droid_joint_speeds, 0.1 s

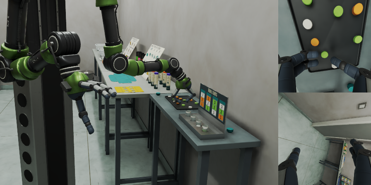R joints 9 -25 141 0 -99 0, 428 -274 230, 83 -13 -54, 53 -8 84, 126, tips 0 -75 146, 12 74 147, -12 74 147. L joints 61 1 89 27 -55 139, 344 603 23, 6 3 -100, 87 48 7, 26, tips 0 22 130, 12 -21 131, -12 -21 130. Torso joints 768. Base. Camera 894 -847 484, -49 83 -26, 86 51 3

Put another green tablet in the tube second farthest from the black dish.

[0.00, 0.00, 0.00, 0.00, 0.00, 0.00, 0.00, 0.000, 0.000, 0.000, 0.000, 0.000, 0.000, 0.000, 0.000, 0.000, 0.01, 0.01, -0.08, 0.03, 0.05, -0.06, 0.86, 0.000, -0.024, 0.000, 0.000, 0.032, 0.000, 0.000, 0.032, 0.000, 0.000, 0.000, 0.000, 0.00]
